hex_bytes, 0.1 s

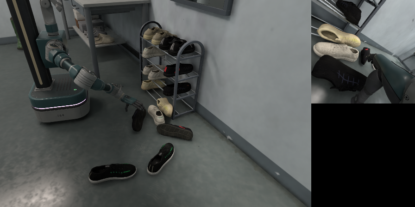R -133 928 1257, 27 96 -10, 94 -28 -18, 96, tips 15 -22 117, 21 115 119, 4 117 119, -12 117 116, -28 114 96. Base. Camera 1057, 1 57 82, 100 -2 0

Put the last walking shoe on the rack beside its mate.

8337D98967CD80D7DA000800800800800800800800800800800800800800800800800800800
